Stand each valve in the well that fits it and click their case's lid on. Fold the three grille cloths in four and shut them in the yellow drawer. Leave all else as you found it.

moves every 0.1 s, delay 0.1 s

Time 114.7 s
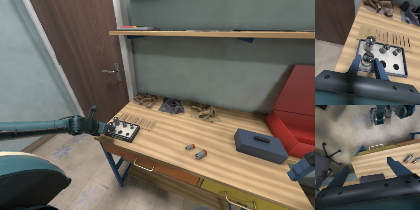C534 R601581278500600500406500535110e631539210 L430619364524571566594500466038e373542278 E520534

L500483487499499497500
L505483487498497496497e496492488
L512487488497495493500
L519490490496493489500
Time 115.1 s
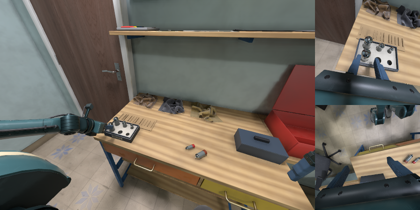C534 R601581278500600500406500535110e631539210 L431612359525571566595495469035e372538274 E520534

L524494490494491487500
L528495492494490486500
L529497492493490486500
L529497492493490486500
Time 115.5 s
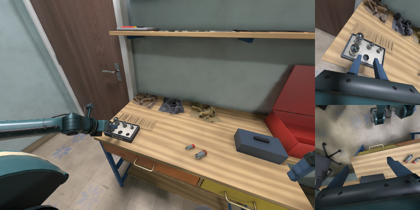C534 R601582278500600500406500535110e631539210 L442609355530571564595474484035e373540276 E520534

L529497492493490486500
L530498492493490486500
L530498492492490486500
L529498492492490486500
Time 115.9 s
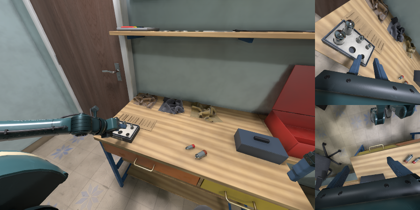C534 R601582278500600500406500535110e631539210 L455608351536571561589454502035e375545282 E520534

L528499492492490487500
L529499492491490487500
L529499492491490487500
L529499492491490487500
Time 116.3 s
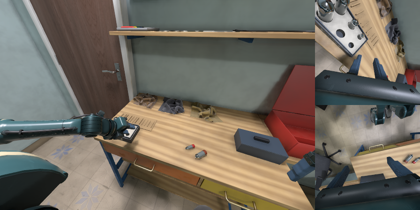C534 R601582278500600500406500535110e631539210 L467608348541571557576439522035e378550289 E520534

L529500492490490487500
L529501492490490488500
L529502492490490488500
L529501492490490488500
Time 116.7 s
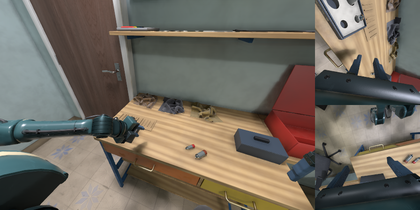C534 R601582278500600500406500535110e631539210 L480608344545571553559431542035e384557296 E520534

L529502492490490488500
L529503491489490488500
L529503491489490489500e519515516
L529503492489490489500
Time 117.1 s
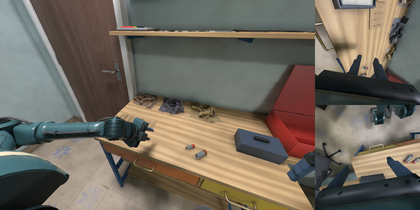C534 R601582278500600500406500535110e631539210 L493609340550571549538431561035e392565303 E520534

L529503493489490489500
L528504492488490489500
L528505491488490490500
L529506491488490490500
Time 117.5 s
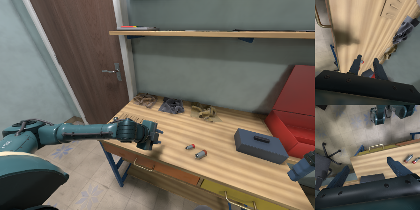C534 R601581278500600500406500535110e631539210 L505610337554571545517438577035e401573308 E520534

L529506491488490490500
L528506492487490491500
L529506492487490491500
L529506492487490491500
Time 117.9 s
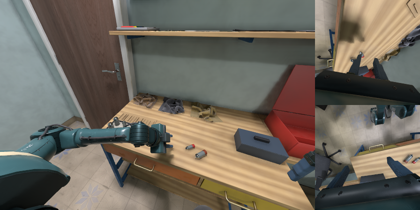C534 R601581278500600500406500535110e631539210 L518613333558571540496453588035e413582310 E520534

L528506492487490491500
L528507491487490492500
L528508491487490492500
L528508492487490492500
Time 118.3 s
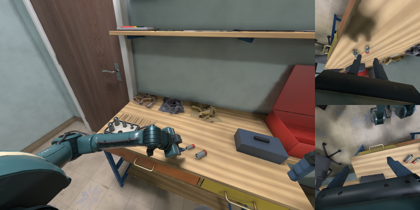C534 R601581278500600500406500535110e631539210 L530616329561571535477473594035e424590309 E520534

L527508492487491493500
L526509493488491494500
L522511495490493495500
L518512497493495496500
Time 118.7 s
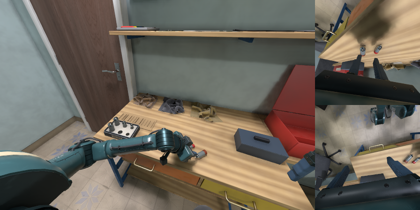C534 R601581278500600500406500535110e631539210 L542620326563571530463494593035e434597306 E520534

L512512500496497498500
L508510501
L504507501500500499500
L502504500e500499501
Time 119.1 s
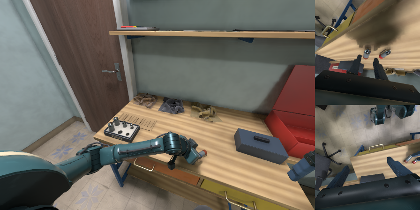C534 R601581278500600500406500535110e631539210 L547624326564571529459500591035e438599304 E520534

hold
hold
hold
L501501501
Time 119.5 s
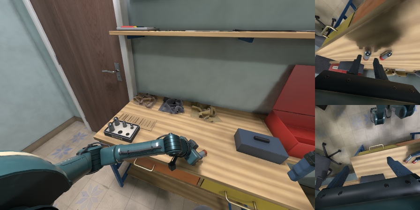C534 R601581278500600500406500535110e631539210 L547625326565570529459500591035e437598305 E520534

L502502501
L503505500500501500500
L505508500
L506510501500501500500
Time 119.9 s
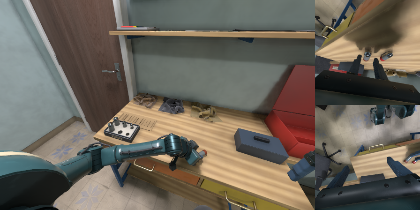C534 R601581278500600500406500535110e631539210 L548627326565570528460500592035e438599305 E520534

L507509502
L506508502
L505507502
L503505502
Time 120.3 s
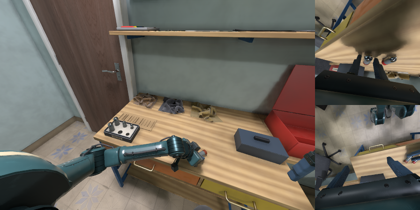C534 R601581278500600500406500535110e631539210 L551631327565570528461500592035e441600304 E520534

L502503501
hold
hold
hold
L500500500500500500494
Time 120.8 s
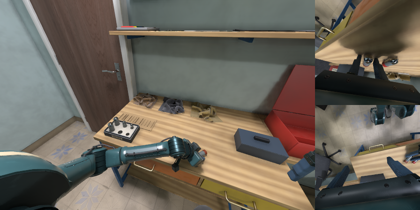C534 R601581278500600500406500535110e631539210 L552631328565570528461500592035e441600304 E520534

hold
L500500500500500500494
L500500500500500500494
L500500500500500500494
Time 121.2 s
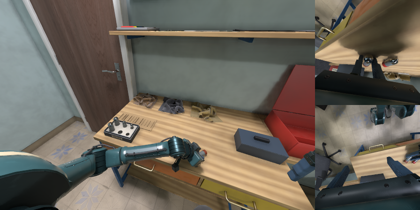C534 R601581278500600500406500535110e631539210 L552631328565570528461500592023e441600304 E520534

L500500500500500500494
hold
L500500500500500500494
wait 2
L500499500
L500498500
L500495500
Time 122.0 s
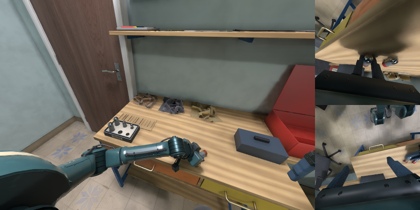C534 R601581278500600500406500535110e631539210 L552631328565570528461500592023e441600304 E520534

L500492500
L499487499
L498483499500501501500
L495481500502502501500
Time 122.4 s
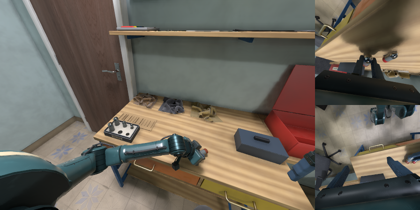C534 R601581278500600500406500535110e631539210 L551626327565571528461500592023e441598306 E520534

L491481502505503502500
L485484504508505504500
L480487506510508505500
L476490508512509506500
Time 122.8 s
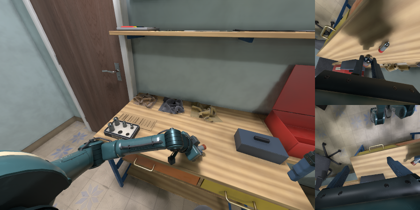C534 R601582278500600500406499535110e631539210 L545619329564571530469488594023e436594309 E520534

L474491509514510507500
L473493509514510508500
L473493509514510509500
L473493509514511509500
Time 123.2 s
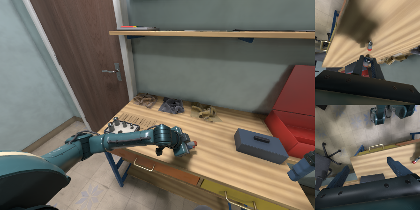C534 R601581278500600500406499535110e631539210 L533615333561571536486465593023e426587312 E520534

L473492509514511509500
L473493509513510509500
L473494509513510509500
L473494509513510510500e476480500
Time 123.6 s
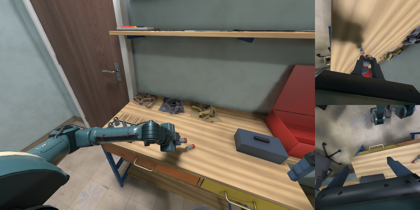C534 R601581278500600500406499535110e631539210 L522612337557571541506446584023e415579312 E520534

L473494509513510510500e477478500
L473494509512510510500e478480497
L473495509512510511500
L472495509512510511500
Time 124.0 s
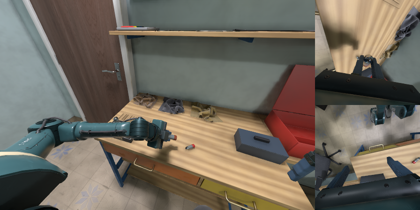C534 R601581278500600501406499535110e631539210 L510610341553571546528434570023e405571311 E520534

L472495509512510511500
L473495509511510511500
L473496509511510512500
L473496509511510512500
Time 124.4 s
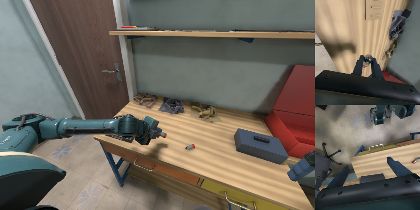C534 R601582278500600500406499535110e631539210 L498608345548571551549430552023e396564307 E520534

L473497509511510512500
L472497509510511512500
L472497508510511513500
L472497508510510513500
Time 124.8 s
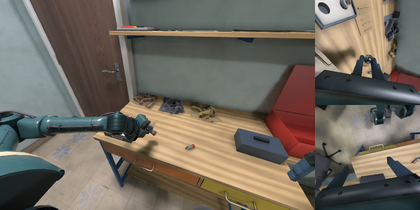C534 R601582278500600500406499535110e631539210 L485606348544571555568434531023e389557302 E520534

L473498509510510513500
L472499509509510513500
L472499509509510513500
L472498509509510514500
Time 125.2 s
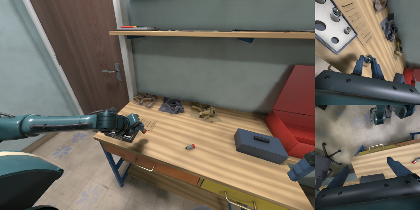C534 R601582278500600500406499535110e631539210 L473606352539571559583446511023e383552295 E520534

L473498509508510514500
L473499509508510514500
L472500509508510514500
L472500508508510515500
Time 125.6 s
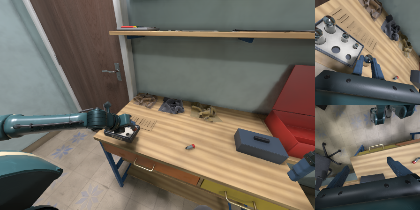C534 R601582278500600500406499535110e631539210 L462605356533571562593464491023e378548289 E520534

L472500508507510515500
L473500509506510515500
L474501508506510514500
L477502507506509512500
